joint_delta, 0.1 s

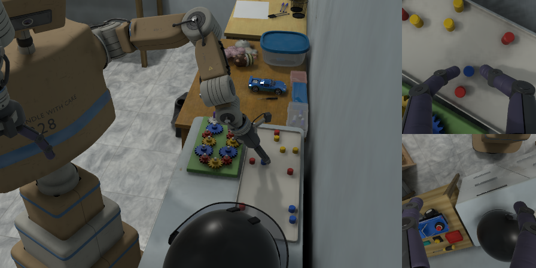R joints 167 11 -146 85 -85 72 37, 344 -278 357, 0 0 -100, 0 100 0, 126, tips 0 -74 146, 0 74 147. L joints 112 20 -133 85 -71 -7 -63, 522 370 37, 31 44 -84, 81 -58 0, 27, tips 0 23 146, 0 -20 146. Torso joints 432. Base. Camera 921 -544 856, -45 66 -60, 83 56 0

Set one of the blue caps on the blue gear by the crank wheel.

R500500500500500499500500 L499500499501501499501499t500498500i500500500 B500500500
